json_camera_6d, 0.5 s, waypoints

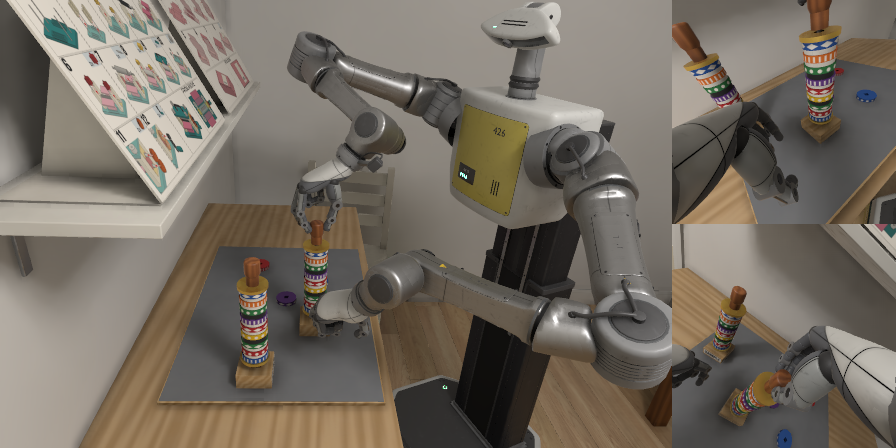R -40 2 977, -4 90 43, -100 -2 -6, 22, tips 15 31 134, 26 69 135, 7 70 135, -11 46 60. L 9 217 941, 7 71 70, 97 11 -22, 38, tips 13 -13 128, 16 -89 130, 7 -47 80, -11 -44 71. Base. Camera 1569, 5 -90 -44
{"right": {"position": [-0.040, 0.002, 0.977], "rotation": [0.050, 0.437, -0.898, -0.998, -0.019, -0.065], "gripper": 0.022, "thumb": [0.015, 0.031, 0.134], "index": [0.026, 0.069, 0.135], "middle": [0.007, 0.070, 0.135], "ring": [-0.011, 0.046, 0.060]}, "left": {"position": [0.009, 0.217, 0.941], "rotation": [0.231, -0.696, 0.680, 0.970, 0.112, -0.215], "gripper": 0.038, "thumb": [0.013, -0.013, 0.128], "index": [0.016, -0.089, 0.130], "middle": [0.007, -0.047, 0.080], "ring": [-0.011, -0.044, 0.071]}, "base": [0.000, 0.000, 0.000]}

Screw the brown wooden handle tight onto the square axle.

{"right": {"position": [-0.040, 0.002, 0.977], "rotation": [0.052, 0.439, -0.897, -0.998, -0.019, -0.067], "gripper": 0.029, "thumb": [0.014, 0.027, 0.134], "index": [0.026, 0.074, 0.135], "middle": [0.007, 0.075, 0.135], "ring": [-0.011, 0.046, 0.060]}, "left": {"position": [0.009, 0.218, 0.940], "rotation": [0.231, -0.696, 0.680, 0.970, 0.111, -0.215], "gripper": 0.039, "thumb": [0.013, -0.013, 0.129], "index": [0.016, -0.089, 0.130], "middle": [0.007, -0.047, 0.080], "ring": [-0.011, -0.044, 0.071]}, "base": [0.000, 0.000, 0.000]}
